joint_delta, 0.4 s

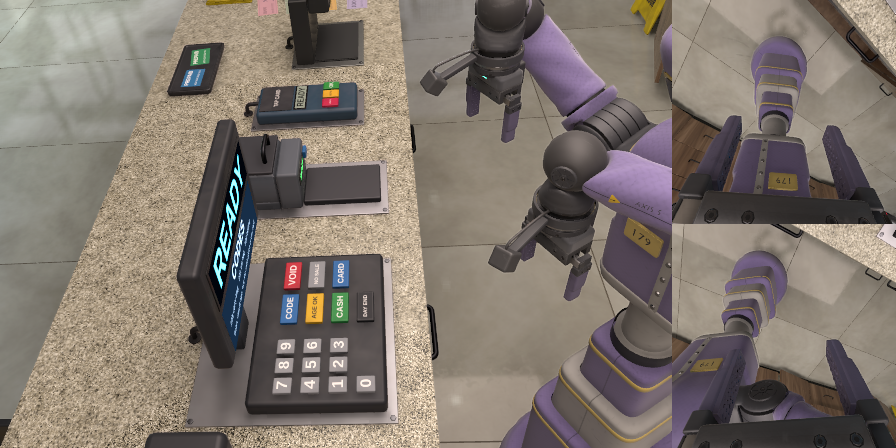R joints 169 55 -121 101 -44 115 -135, 240 -224 1272, 0 0 -100, 0 -100 0, 68. L joints 136 14 -101 81 130 -97 66, 328 3 1212, 0 0 -100, 0 -100 0, 68. Torso joints 410. Camera 766 336 1833, -29 -64 -71, -86 50 -9

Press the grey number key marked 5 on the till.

R505498499494502504497500 L461505568496455457529500 T488
